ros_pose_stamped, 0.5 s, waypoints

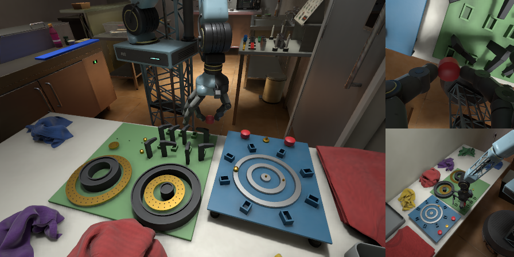R 323 501 133, 1 -3 -100, 52 -86 3, 30, tips 0 -29 176, 30 94 176, 0 25 178, -30 95 176. Camera 889 744 533, -70 -39 -60, -47 88 -3
pose: {position: {x: 0.3231, y: 0.5011, z: 0.1331}, orientation: {x: 0.963, y: 0.268, z: 0.000, w: 0.017}}
gripper: {position: 0.0305}
thumb: {thumb_x: 0.0000, thumb_y: -0.0291, thumb_z: 0.1757}
index: {index_x: 0.0303, index_y: 0.0943, index_z: 0.1761}
middle: {middle_x: 0.0000, middle_y: 0.0246, middle_z: 0.1783}
ring: {ring_x: -0.0303, ring_y: 0.0953, ring_z: 0.1759}

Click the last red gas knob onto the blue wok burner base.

pose: {position: {x: 0.2877, y: 0.6661, z: 0.1202}, orientation: {x: 0.982, y: 0.187, z: -0.001, w: 0.016}}
gripper: {position: 0.0158}
thumb: {thumb_x: 0.0000, thumb_y: -0.0210, thumb_z: 0.1737}
index: {index_x: 0.0303, index_y: 0.0949, index_z: 0.1766}
middle: {middle_x: 0.0000, middle_y: 0.0123, middle_z: 0.1749}
ring: {ring_x: -0.0303, ring_y: 0.0949, ring_z: 0.1761}
